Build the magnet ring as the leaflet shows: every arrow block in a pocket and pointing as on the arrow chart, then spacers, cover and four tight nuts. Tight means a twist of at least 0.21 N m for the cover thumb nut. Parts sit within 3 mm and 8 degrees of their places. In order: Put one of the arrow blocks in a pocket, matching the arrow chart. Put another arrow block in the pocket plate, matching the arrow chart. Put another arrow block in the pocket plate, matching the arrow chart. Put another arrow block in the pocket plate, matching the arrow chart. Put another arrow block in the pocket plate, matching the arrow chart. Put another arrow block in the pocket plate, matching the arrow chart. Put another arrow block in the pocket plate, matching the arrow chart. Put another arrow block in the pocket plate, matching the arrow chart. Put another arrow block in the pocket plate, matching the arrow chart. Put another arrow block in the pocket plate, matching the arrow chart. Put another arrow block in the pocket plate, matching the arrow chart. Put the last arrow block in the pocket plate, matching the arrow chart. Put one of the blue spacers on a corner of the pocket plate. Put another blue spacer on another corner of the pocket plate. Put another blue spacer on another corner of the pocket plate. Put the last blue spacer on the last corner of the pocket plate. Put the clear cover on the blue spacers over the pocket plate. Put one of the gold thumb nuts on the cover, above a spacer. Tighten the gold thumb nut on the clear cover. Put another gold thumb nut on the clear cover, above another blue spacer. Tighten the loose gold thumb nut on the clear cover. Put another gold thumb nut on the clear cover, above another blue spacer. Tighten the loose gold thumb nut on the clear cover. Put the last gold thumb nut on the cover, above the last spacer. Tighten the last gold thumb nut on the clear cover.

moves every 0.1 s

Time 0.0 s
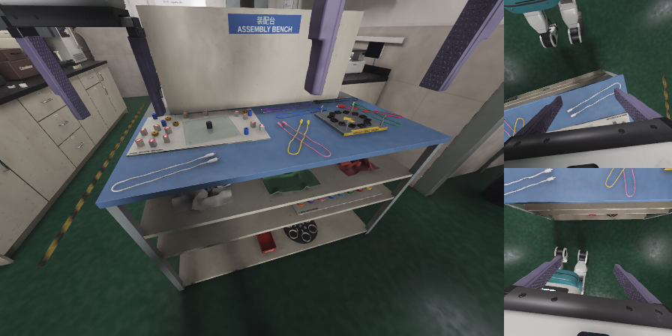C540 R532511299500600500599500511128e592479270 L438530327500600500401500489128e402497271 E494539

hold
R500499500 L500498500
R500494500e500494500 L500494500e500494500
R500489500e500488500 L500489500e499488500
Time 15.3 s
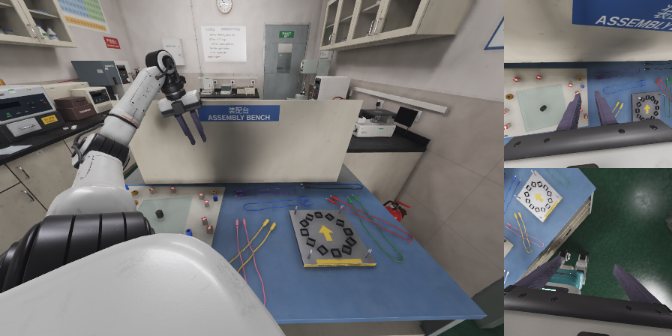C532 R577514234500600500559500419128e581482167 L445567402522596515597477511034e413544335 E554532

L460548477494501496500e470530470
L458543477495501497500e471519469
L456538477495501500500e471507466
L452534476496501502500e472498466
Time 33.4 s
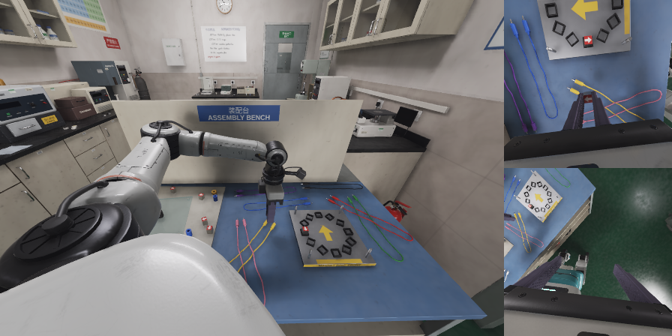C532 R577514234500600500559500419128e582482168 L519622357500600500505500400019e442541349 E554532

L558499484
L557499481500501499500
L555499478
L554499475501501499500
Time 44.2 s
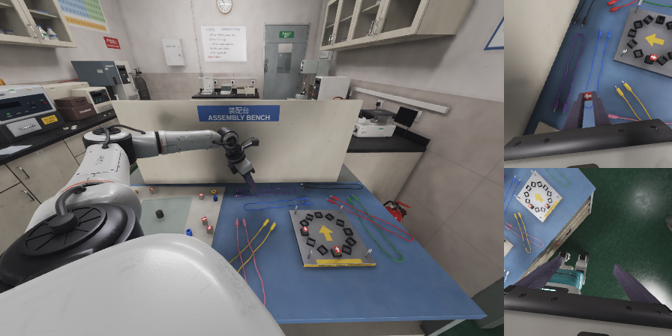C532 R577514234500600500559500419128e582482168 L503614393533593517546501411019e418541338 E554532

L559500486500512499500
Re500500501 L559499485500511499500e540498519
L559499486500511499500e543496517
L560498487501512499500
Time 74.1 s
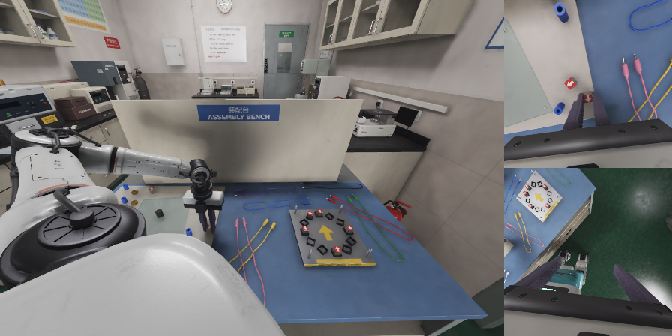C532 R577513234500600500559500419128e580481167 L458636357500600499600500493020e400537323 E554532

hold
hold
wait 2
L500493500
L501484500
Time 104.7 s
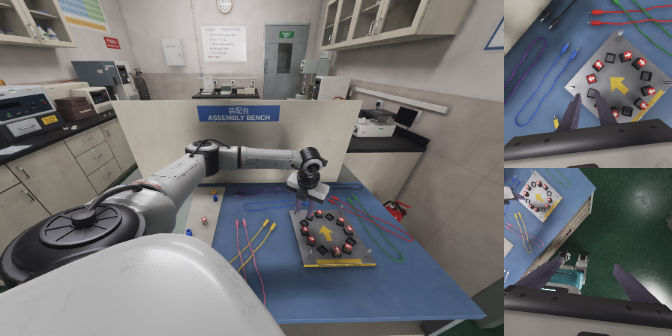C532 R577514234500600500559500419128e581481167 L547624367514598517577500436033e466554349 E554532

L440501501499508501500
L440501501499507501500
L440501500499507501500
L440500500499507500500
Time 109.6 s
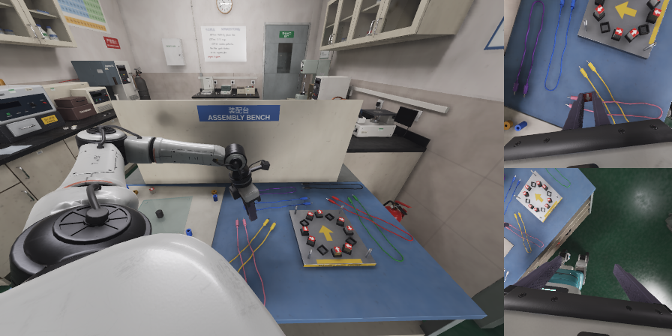C532 R577514234500600500559500419128e580481167 L503621359518598509547499412019e418542339 E554532

L560500490
L560499490500499500500e555517521
L560499490e558514516
L559500490e558512511
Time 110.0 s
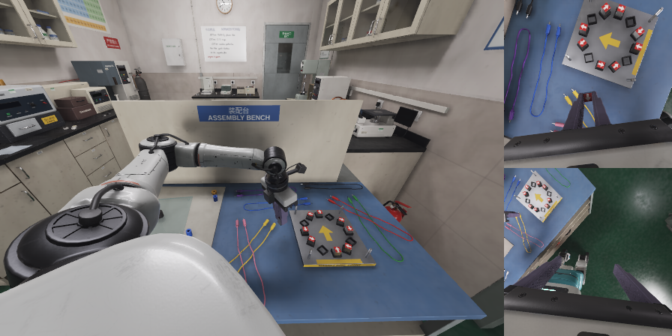C532 R577514234500600500559500420128e581481167 L529621355518598509549500413019e442550348 E554532

L559501489501499499500e558510506
L560499490
L559499490
L559500490500499499500
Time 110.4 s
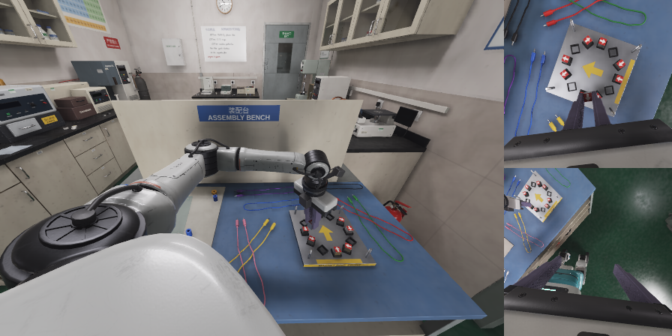C532 R577514234500600500559500419128e580481167 L552621351517598510550500413019e469554349 E554532

L559500490
L558500491501499499500
L554501491
L543506493
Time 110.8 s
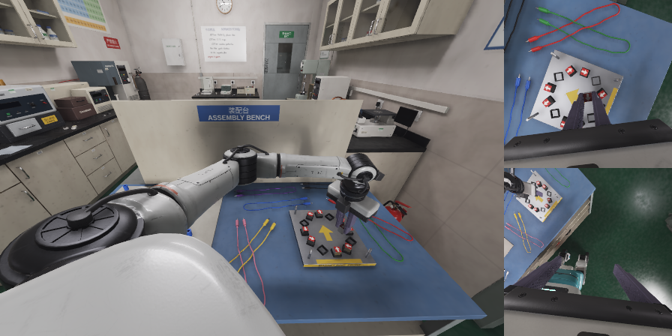C532 R577514234500600500559500419128e580481167 L581621346517598510551500414019e494555341 E554532

L530511496
L515514499
L505514500
L500509501
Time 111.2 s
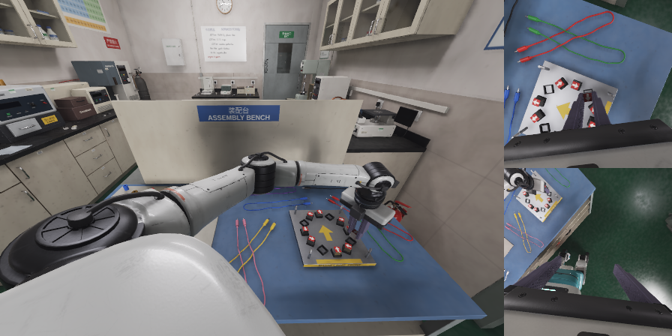C532 R577514234500600500559500419128e580481167 L589627345518598511551500414019e502557335 E554532

hold
hold
hold
L500504500500499501500
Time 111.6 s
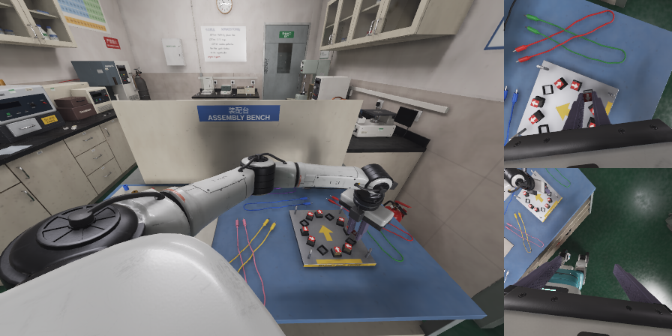C532 R577514234500600500559500419128e581481167 L589628345518598511551500414019e502557336 E554532

L500509500
L500511499
L500511500
L500510500
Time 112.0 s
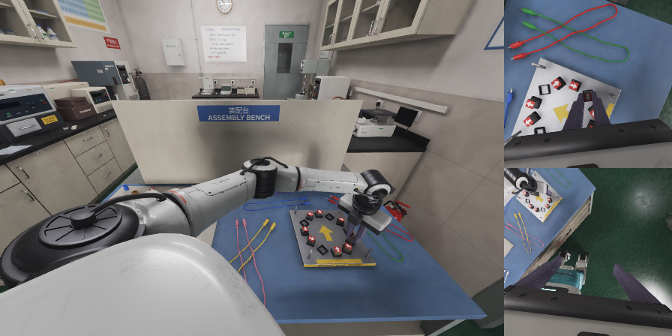C532 R577514234500600500559500419128e581481167 L589633345517598511552500414019e503559334 E554532

L500508500
L500505500
hold
hold
L500500500499500500514
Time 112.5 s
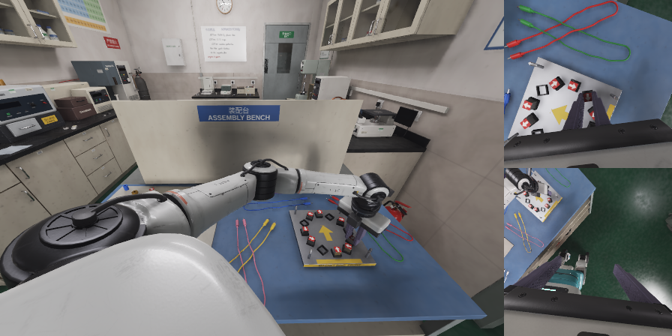C532 R577514234500600500559500419128e581481167 L589634345517598511552500414019e503560334 E554532

L500500500499500500508
hold
hold
hold
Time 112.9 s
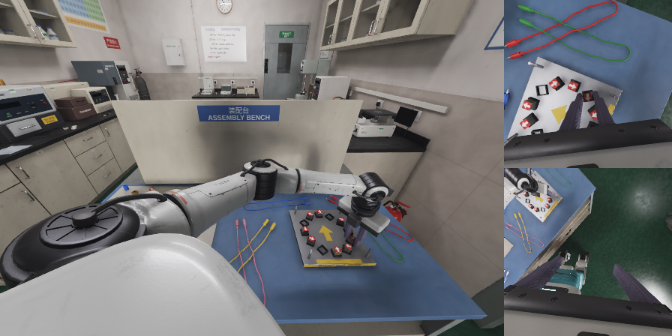C532 R577514234500600500559500419128e581481167 L589634345517598510552500414027e503560334 E554532

hold
L500499500
L500492500
L498483501500500500506
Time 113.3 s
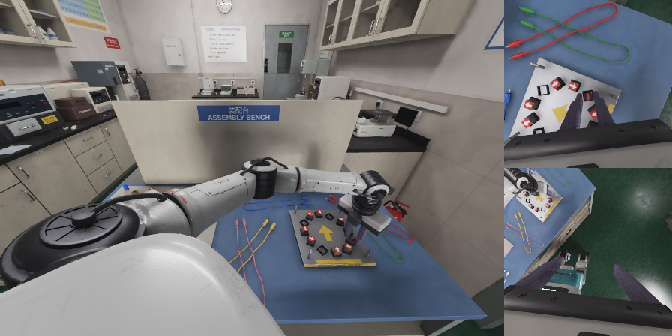C532 R577514234500600500559500419128e580481167 L589633344517598510552500414027e503560334 E554532

L490477502500498500500
L480475503500495500500
L463483507501492500500
L448494510501489499500
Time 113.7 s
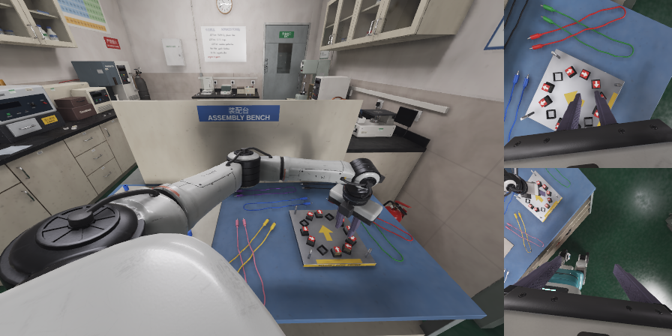C532 R577514234500600500559500419128e580481167 L577623347517598513559500419033e493556341 E554532

L440500511500486499500
L438501511500486500500
L437501511500486500500
L437501511500486500500
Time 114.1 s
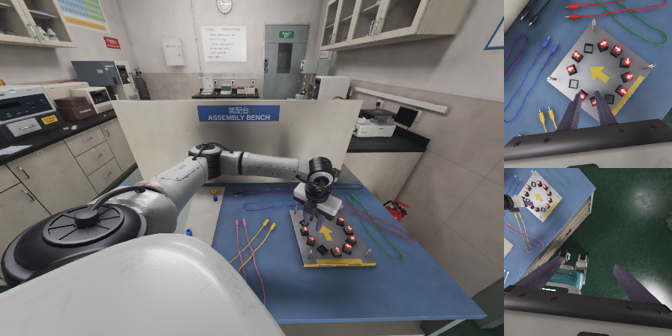C532 R577514234500600500559500419128e581481167 L550623352516597518575500434033e468556349 E554532

L437501511500486500500
L437501512500486500500
L437501512500486501500
L437501511500486501500
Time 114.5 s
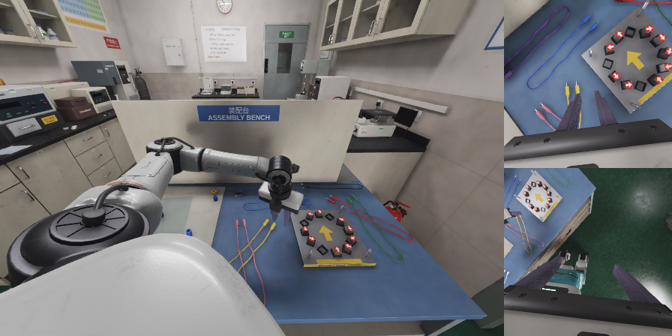C532 R577514234500600500559500419128e581481167 L522623357512597522587500451033e442552348 E554532

L437501511501486500500
L437500511501486500500
L437500511501486500500
L437500511501486501500
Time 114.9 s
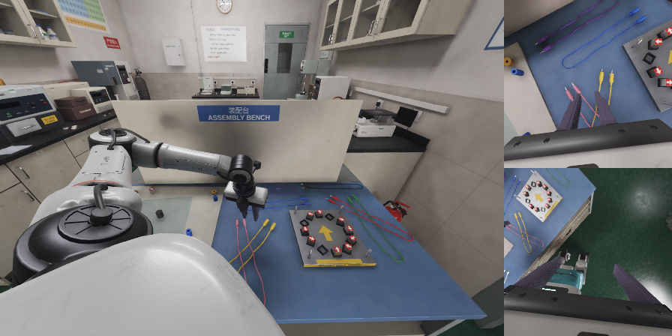C532 R577514234500600500559500419128e581481167 L494623362508596526596500471033e418542339 E554532

L437500511501486501500
L437500511501486500500e463477466
L438500511501486500500
L438500511501486500500
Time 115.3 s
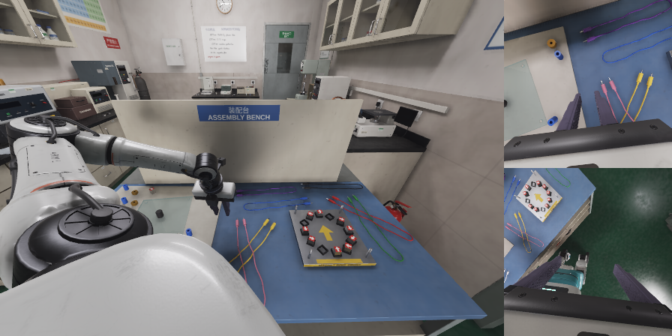C532 R577514234500600500559500419128e581481167 L467623367503596529600500492033e402531324 E554532

L437500511501486501500
L437500511501486501500e482484468
L437500511501486501500e484487469
L437500510501486500500e487488471
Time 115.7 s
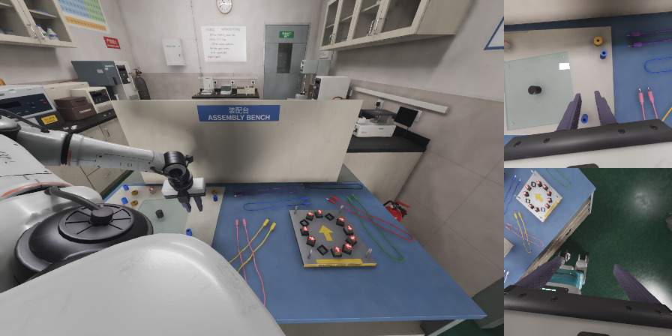C532 R577514234500600500559500419128e581481167 L442623371496595530599500511033e393523309 E554532

L437500510501486500500e490489474
L437500511501486501500e493493480
L437500511501486501500e494496483
L437499511502487501500e495497485
